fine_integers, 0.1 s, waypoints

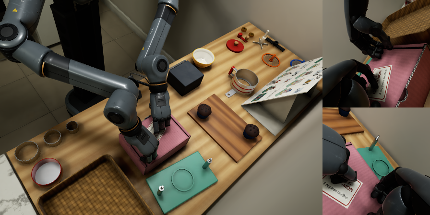R 642 -361 96, -19 2 -98, 97 14 -18, 28, tips 17 26 124, 26 71 125, 6 70 125, -14 68 121. L 620 -249 73, 16 0 -99, -76 64 -12, 12, tips 17 -27 105, 26 -67 108, 6 -44 75, -13 -41 67. Base. Camera 819 -636 819, -26 51 -82, 78 62 13
64193,-36149,9582,-19579,-22535,1668,2811,1663,2578,12351,2565,7052,12542,560,7025,12521,-1450,6849,12132,62013,-24934,7257,-12691,27178,-1062,1170,1663,-2724,10483,2580,-6691,10832,560,-4398,7510,-1313,-4053,6657,0,0,0

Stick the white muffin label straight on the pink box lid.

64303,-36096,7833,-19294,-22355,1831,3585,1674,2470,12338,2635,7957,12644,560,7803,12833,-1445,6988,12193,61752,-25330,6767,-12700,27186,-1045,1479,1750,-2526,10849,2579,-6715,10851,560,-4370,7436,-1344,-3997,6616,6,0,-4
